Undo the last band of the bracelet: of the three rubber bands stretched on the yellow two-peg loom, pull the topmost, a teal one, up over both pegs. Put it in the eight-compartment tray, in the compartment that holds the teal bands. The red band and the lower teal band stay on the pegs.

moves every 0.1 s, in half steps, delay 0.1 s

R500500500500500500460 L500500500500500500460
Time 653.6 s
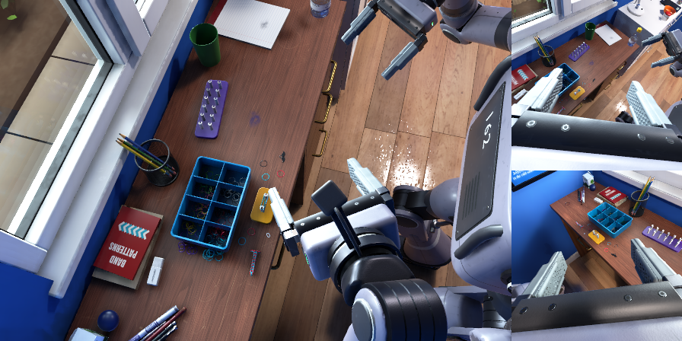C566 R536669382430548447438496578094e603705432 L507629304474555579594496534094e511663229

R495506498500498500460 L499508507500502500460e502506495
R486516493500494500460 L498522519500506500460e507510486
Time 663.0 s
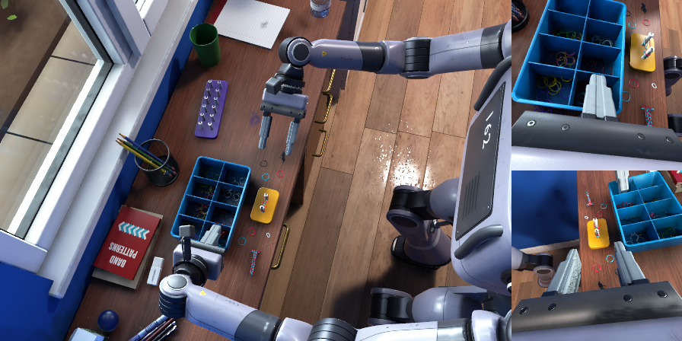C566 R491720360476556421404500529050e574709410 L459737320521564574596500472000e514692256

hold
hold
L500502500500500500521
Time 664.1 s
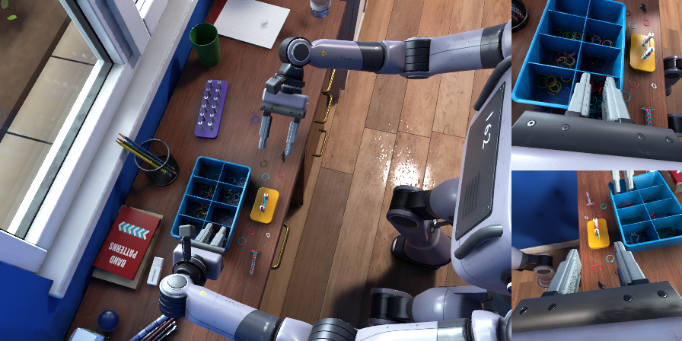C566 R491720360476556421404500529050e574709410 L459736320521564574596500472021e514692256

L494442481504500498500
L492430473504500498540
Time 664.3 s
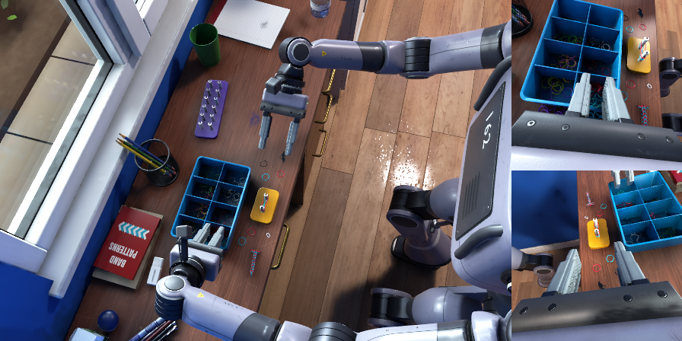C566 R491720360476556421404500529050e574709410 L458731318522564574596500472021e514691254

L492430468504500498540e495486476
L493436470504500498540e496486482
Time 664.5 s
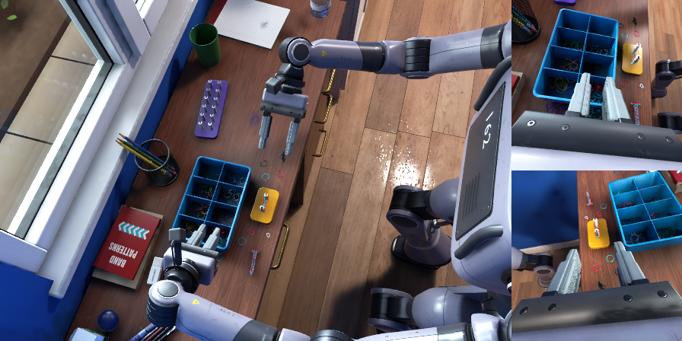C566 R491720360476556421404500529050e574709410 L457723315522563575596500472021e513689251

L494446472504500498540
L495460478504500498529
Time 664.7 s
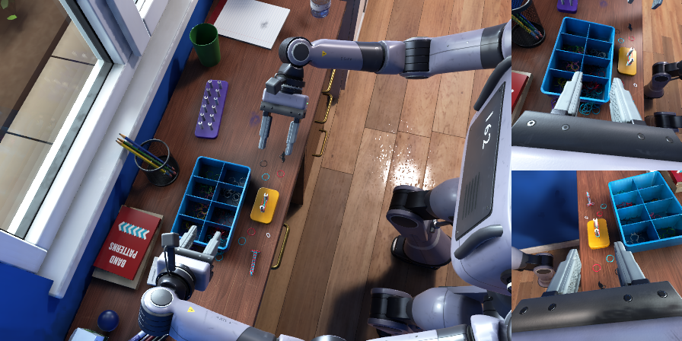C566 R491720360476556421404500529050e574709410 L456717312522561576596500473057e513688249

L495476485502500499500
L497486493
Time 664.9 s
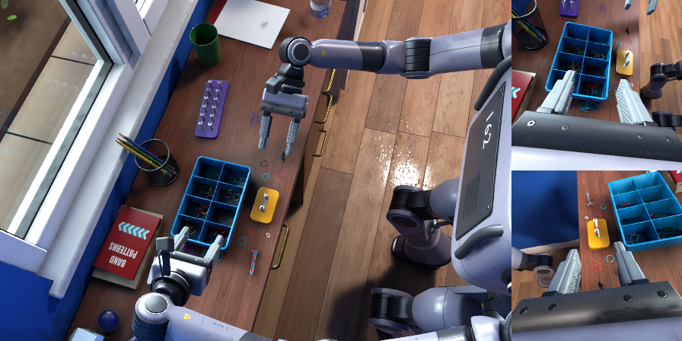C566 R491720360476556421404500529050e574709410 L456713310522561577596499473061e512686247

hold
hold
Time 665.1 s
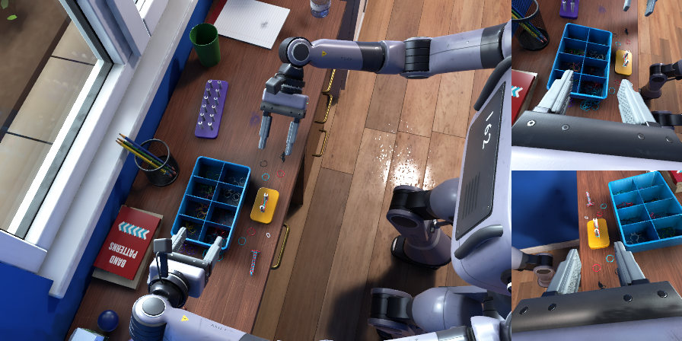C566 R491720360476556421404500529050e574709410 L455712309522561576596500472071e512685247

hold
hold
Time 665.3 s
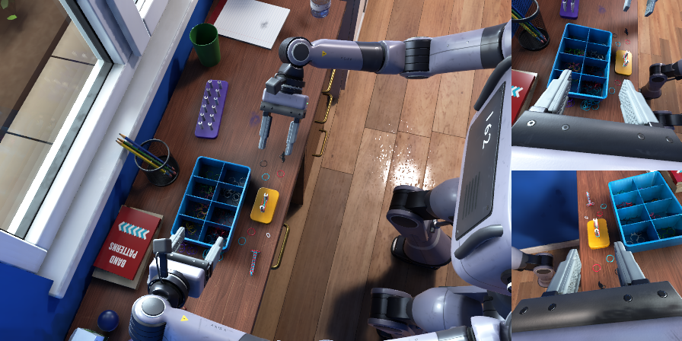C566 R491720360476556421404500529050e574709410 L455712309522561576596500472070e512685247

hold
hold
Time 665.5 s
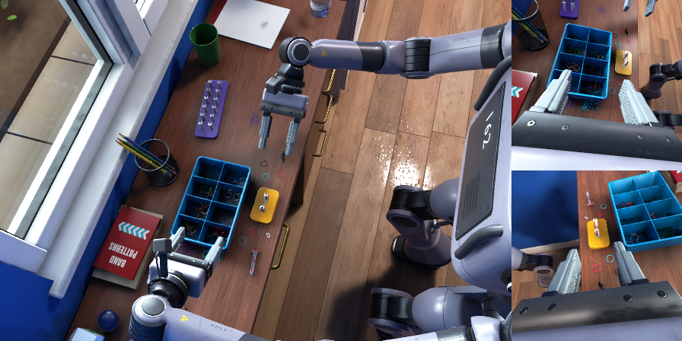C566 R491720360476556421404500529050e574709410 L455712309522561576596500472070e512685247

hold
hold
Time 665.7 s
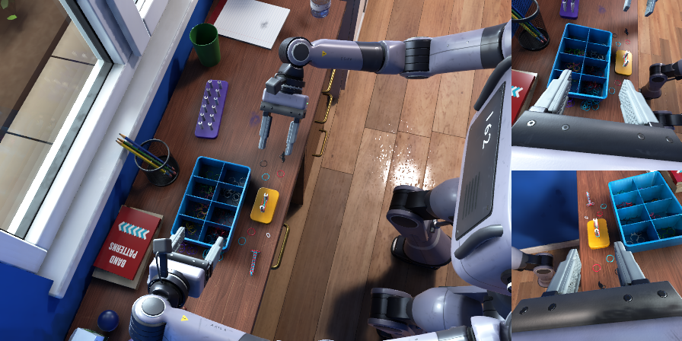C566 R491720360476556421404500529050e574709410 L455712309522561576596500472070e512685247

hold
hold
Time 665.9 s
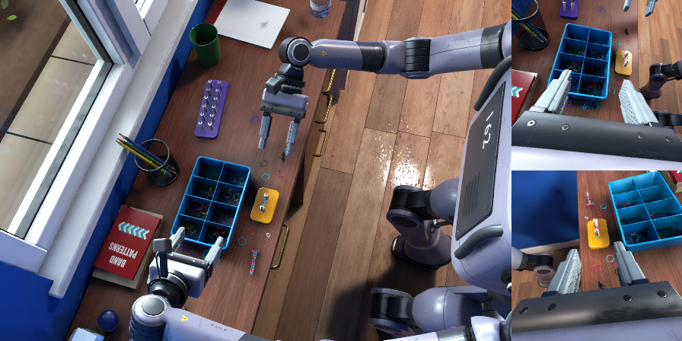C566 R491720360476556421404500529050e574709410 L455712309522561576596500472070e512685247

done
